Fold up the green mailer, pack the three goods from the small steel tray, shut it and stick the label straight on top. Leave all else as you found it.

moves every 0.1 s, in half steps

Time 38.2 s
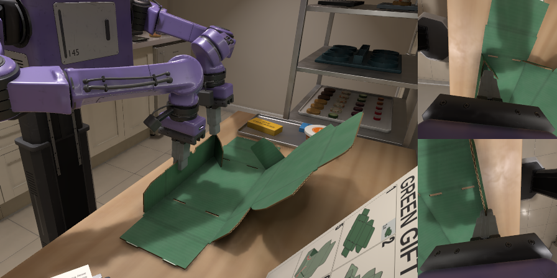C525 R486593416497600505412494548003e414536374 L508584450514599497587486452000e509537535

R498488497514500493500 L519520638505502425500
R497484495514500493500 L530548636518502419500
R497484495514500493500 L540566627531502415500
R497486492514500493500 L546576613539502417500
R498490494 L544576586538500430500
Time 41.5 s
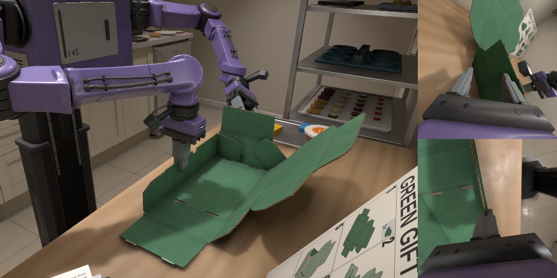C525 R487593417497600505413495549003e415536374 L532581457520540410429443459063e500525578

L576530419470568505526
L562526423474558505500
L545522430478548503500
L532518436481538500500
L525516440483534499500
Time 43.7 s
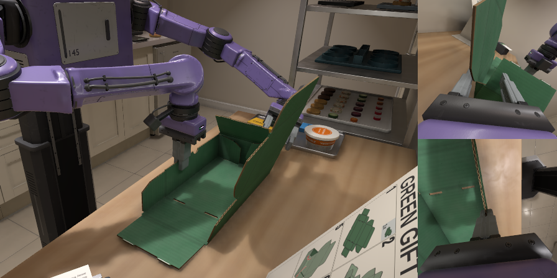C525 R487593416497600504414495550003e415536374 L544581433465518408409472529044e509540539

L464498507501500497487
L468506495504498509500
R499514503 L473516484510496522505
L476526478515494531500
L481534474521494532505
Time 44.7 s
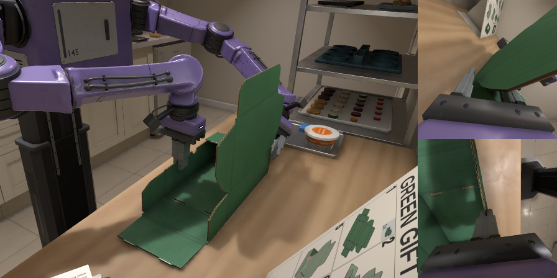C525 R487593416497600504413495550003e415535375 L538588431467529410418444512054e510536539

L502540506517456493508
L500532512510448479500
L502516513507444467500
R501514502501496502500 L501510516515452457500
L495504518526458452505
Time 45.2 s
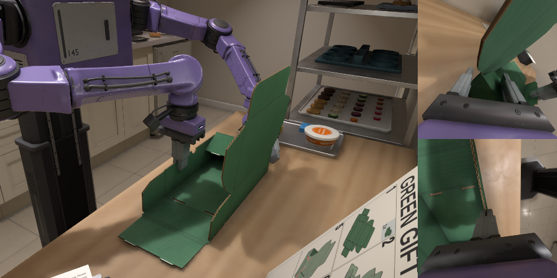C525 R486593417497600504413495549003e415536374 L539592432502537407413455480062e509535552

L490500518537466451500
L487500516544468457500e519386464
L488508518551466471500e515358421
L490516521558462486500e505350387
L492522524559458499500e488354372
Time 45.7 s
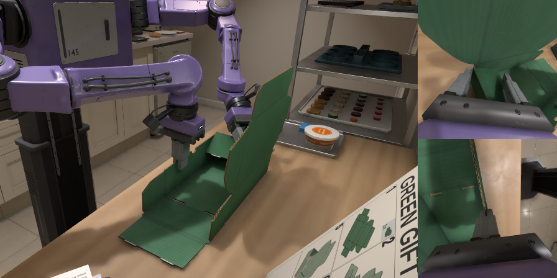C525 R486593417497600504413495549003e414536374 L536592434534557425414488451067e512514544

L491528527559454509497e473374367
L491528527553448515500
L493526526545444518483
L491528523541440519500
L487526520536442519500
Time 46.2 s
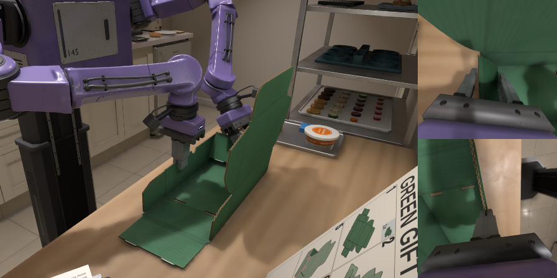C525 R486593417497600504413495549003e415535374 L533596438547580464437502422048e506496520

L492520517528458513500
L499512517517476508472
L509508518510490501500
L507508510504498499490
L505508508504498499490
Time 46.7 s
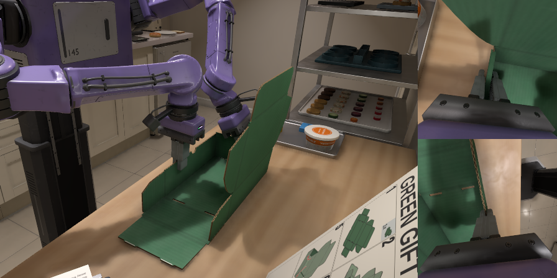C525 R486593416497600504413495549003e414535374 L534598442548586483452509413015e503495513

L504508502502500499492
L504508502502500499492
L504508502502498499493
L503506501495498503500
L503506501488498508500
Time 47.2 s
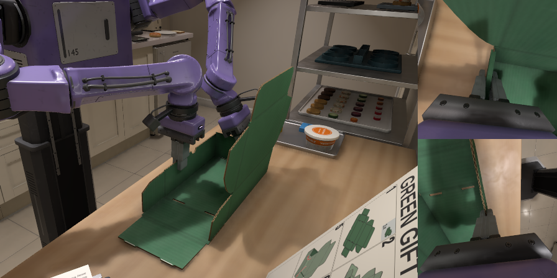C525 R486593416497600504413495549003e414535374 L533598442547586481452507413014e504496515

L503506501487498509500
hold
hold
hold
hold
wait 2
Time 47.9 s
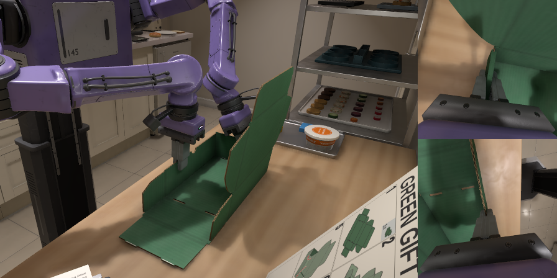C525 R486593416497600504413496549003e415535374 L533598441544587476452500412013e505496518

R502514503 L506512501500498500507
L506516501
L506526501
L506534501500500500507
L504544502500500500507
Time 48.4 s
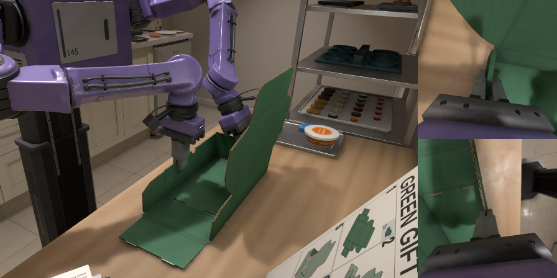C525 R486593416497600504413496549003e415535374 L533599441544587476452500412014e505497518

L504546502
L504538502
L506532501500498500507
L506520501
L507512500
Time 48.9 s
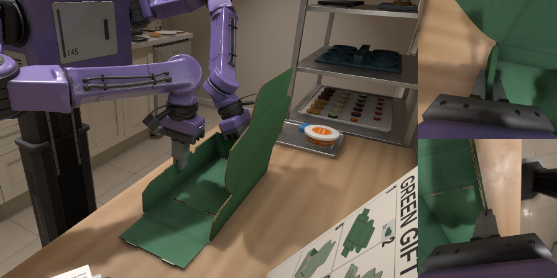C525 R486593417497600504413496549003e415535374 L533602442542588477452500412014e506499518

L507508500
hold
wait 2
L507498500
L507490500498498494510
L507488500498498494504
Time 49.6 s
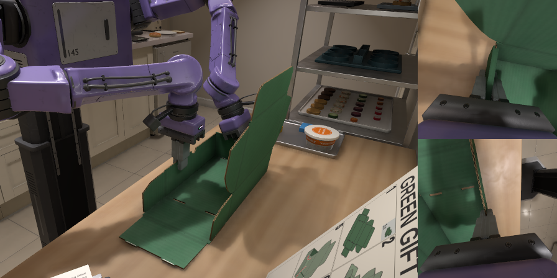C525 R486593417497600504413496548003e415535374 L533601442542588477452500412021e506499518

hold
L504498499499500498497
hold
L504506499500500500497
L504512499
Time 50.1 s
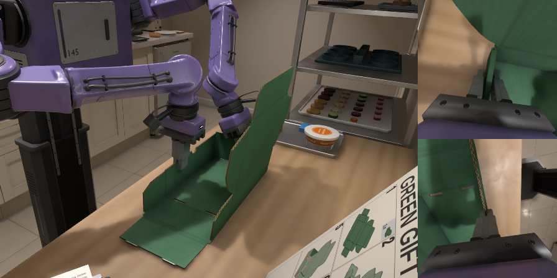C525 R487593417497600504413496548003e415535374 L533600442544587476452500412019e505498518

L504516499
L503518501
hold
hold
hold
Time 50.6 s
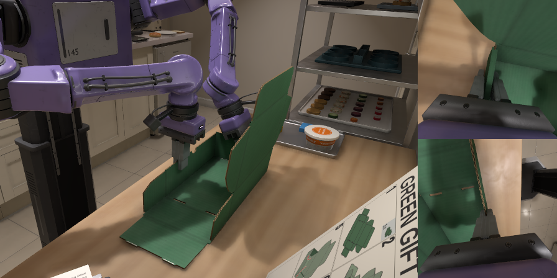C525 R487593417497600504413496548003e415535374 L533601442543587477452500412018e506499518

hold
L504512499499500498494
hold
L504510499498500497495
hold
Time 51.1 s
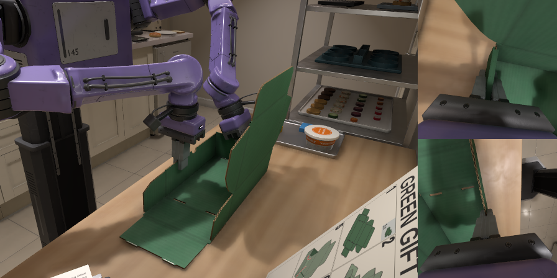C525 R487593417497600504413496548003e415535374 L533601442543587477453500412013e506499518

L504510499498502497495
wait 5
L504514499499500496507
L504518499
L504522499
L504528499
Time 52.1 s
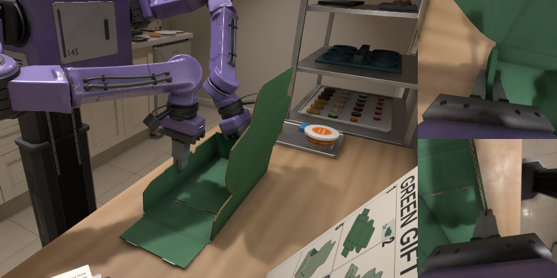C525 R486593417497600504413496548003e415535374 L533601442543587477452500412013e506499518

hold
L504526499498500497507
L504520499
L504512499
L504510499
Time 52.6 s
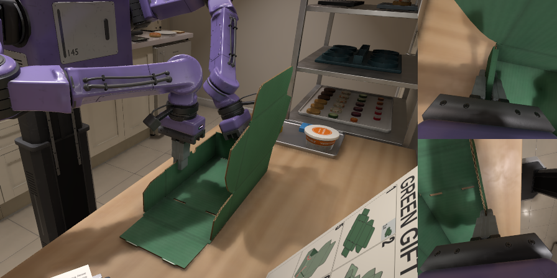C525 R486593417497600504413496548003e415535374 L533602442543587477452500412013e506499518

hold
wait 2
L504500499
L504492499499500496510
L504490499499500496504e494484499
hold
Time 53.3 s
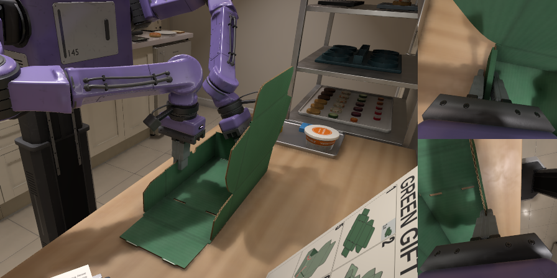C525 R487593417497600504413496548003e415535374 L533600442544587477452500412018e506498518

L503500498499500498500
L504508499
L503512501
L503514501
L503512501
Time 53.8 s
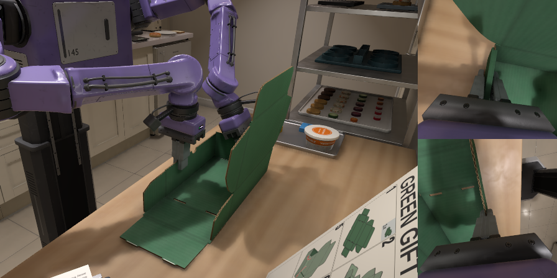C525 R487593417497600504413496548003e415535374 L533601442544587476452500412018e505498517

hold
hold
hold
L503510501500500500493
hold
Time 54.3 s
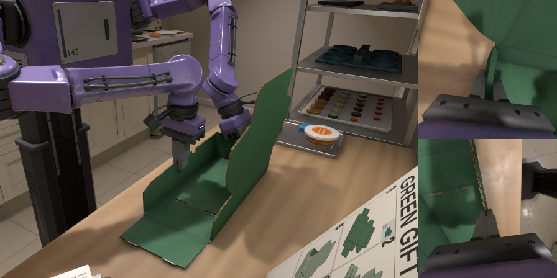C525 R487593417497600504413496548003e415535374 L533601442543587477453500412015e505498517

hold
L503508498499500498495
hold
L504508499499500498495
L504508499499500498504
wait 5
L503512498501500497507
L503516498
L503524498
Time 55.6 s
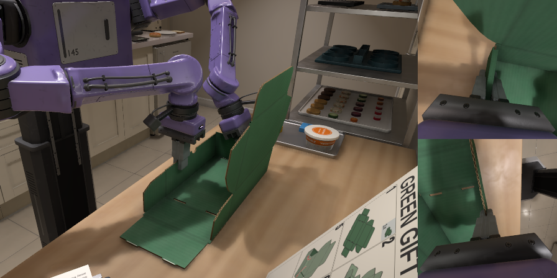C525 R487593417497600504413496548003e415535374 L533601442543587476452500412013e505498517

L503528498499500498500
L504530499
L504528499499500498507
L504520499
L504512499
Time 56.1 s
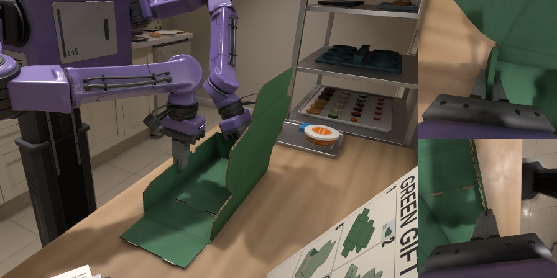C525 R487593417498600504413496548003e415535375 L533602442542587477452500412013e506499517

L504510499
hold
hold
hold
R503502498500500500500
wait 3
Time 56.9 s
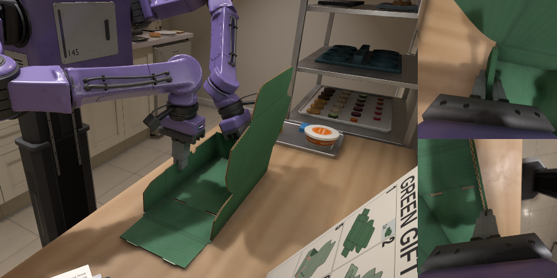C525 R487593417498600504413496548003e414535374 L533602442542588477452500412013e505498518

R502502499
hold
hold
hold
R502502499501500502518 L503510498499500496490
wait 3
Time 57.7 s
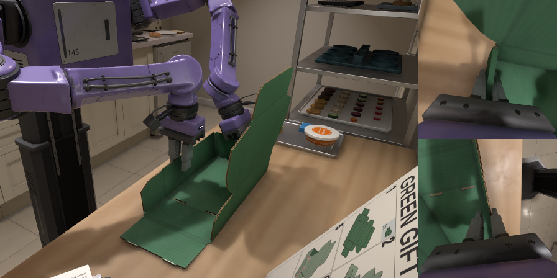C525 R487593417497600504413496548021e414536374 L533602442542588477452500412013e505498517

R503496501
R501476502502498503500
R502454496503496501500
R509436473501484490500
R516434444500468474497
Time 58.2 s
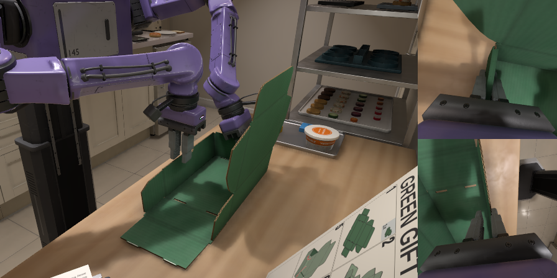C525 R487586415500600505410498544019e414532373 L533602442542588477452500412013e505498517

R527450410499450458500
R533472390498436449495
R537488378498428442500
R536494376495426438496
R536494376497424437500
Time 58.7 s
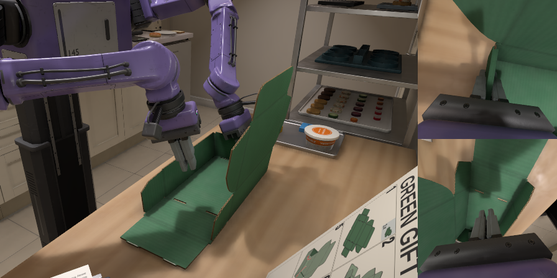C525 R493581395529595510404529505007e397532365 L533602442542588477452500412013e505498517

R540496378497424437500
R555500383501420444500
R568506393503420450493
R577512416506430462500
R577516442508442476500
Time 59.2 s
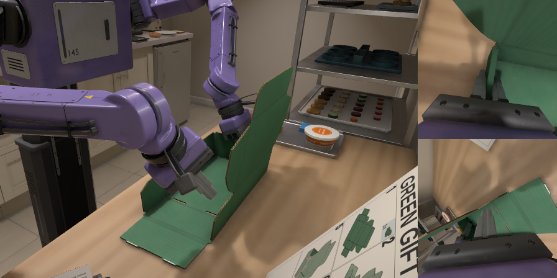C525 R505581371550578537435562456000e393536365 L533602442542588477452500412013e505498518

R575518461507450486500
R563532475505458489500
R537572490503470493500
R503596505
R468582521502502499500
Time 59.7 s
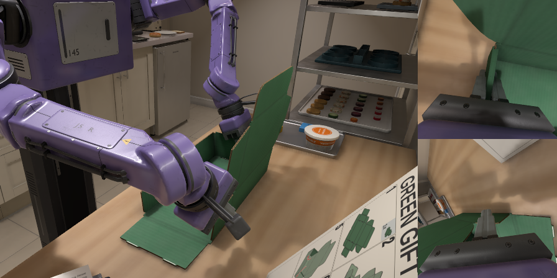C525 R513592368544574550450567444000e414538375 L533602442542588477452500412013e505498517

R445548529500514500500e400546465
R433522544500530500500e364536453
R430514565498546501500e353526458
R445514587499562503500
R468514605501572502500
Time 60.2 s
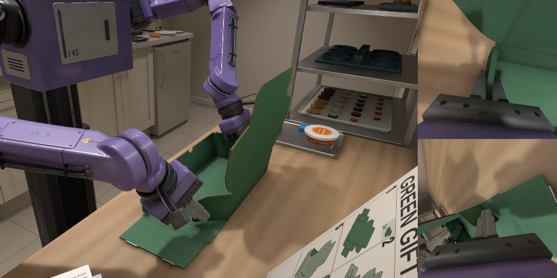C525 R500598379556576534436565460000e389545367 L533602442542588477451500413013e505498518

R501512612503578501500e461520502
R537512607502584503500e520536520
R563510593502584503500 L506510498498498497500
R579506565501572502500
R580504538500556500500
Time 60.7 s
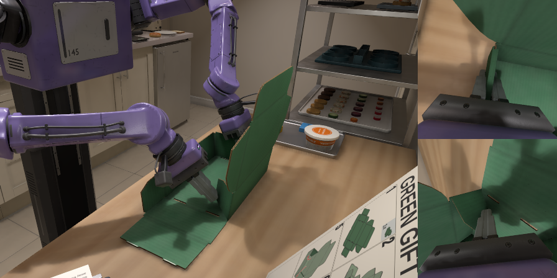C525 R508600398564577501423564499000e392551370 L533602442542588477452500412013e506498518

R569502517500540500500
R551504505500530500500
R532504501
hold
hold
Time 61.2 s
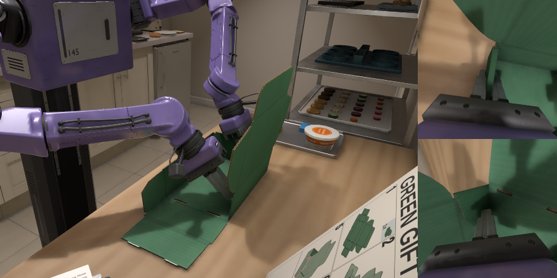C525 R516600399564577491424564511000e403553376 L533602442542588477452500412013e505498517

R503502498
hold
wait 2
R505502497
R507504496
hold
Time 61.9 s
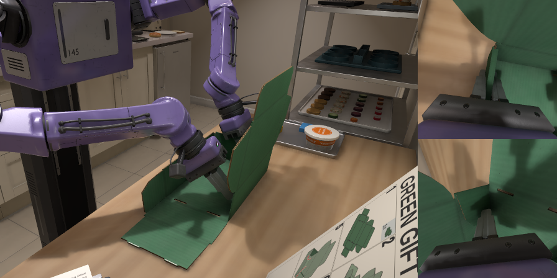C525 R517600399564577491424564511000e403553376 L533602442542588477452500412013e505498517

hold
hold
R490482499
R477458501
R459426503501502504500
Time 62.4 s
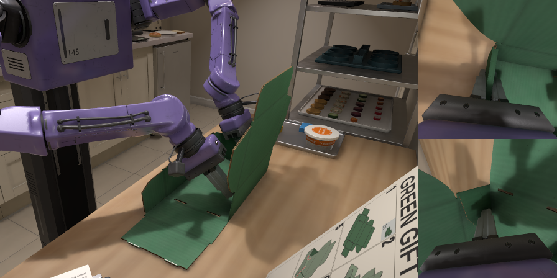C525 R515598399564577491424564511000e402552375 L533602442542588477452500412013e505498518

R443410501503506512500
R423420496508518531500
R406442488514528551500
R394466484520536566500
R385476482523536571500
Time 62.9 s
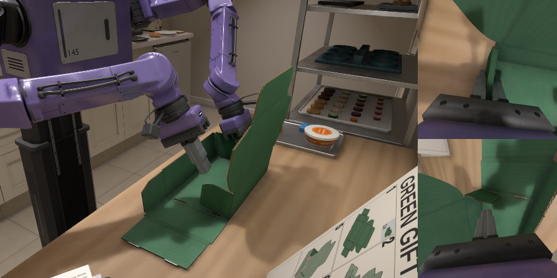C525 R499584398544589489415545525000e400541369 L533602442542588477452500412013e506498518

R373486485522532567500
R363494487520526556500
R360506491519522547500e440484477
R369522490516518539500
R412560491
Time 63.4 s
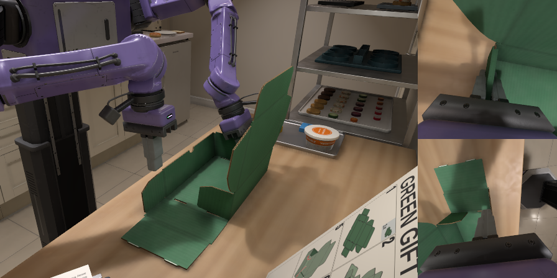C525 R473583395507600497411507546000e392534364 L533602442542588477452500412013e506498518

R463590488508506516500
R522582476
R563550465
R590520470
R604506487
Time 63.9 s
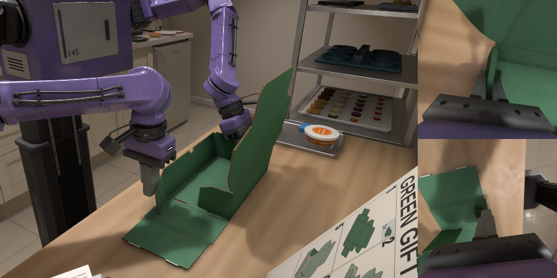C525 R475595391499600501412499548000e395538366 L533602442542588477453500412013e505498517

R601504520
R592502549
R569502576
R545502590
R518504589499500498500e535518527
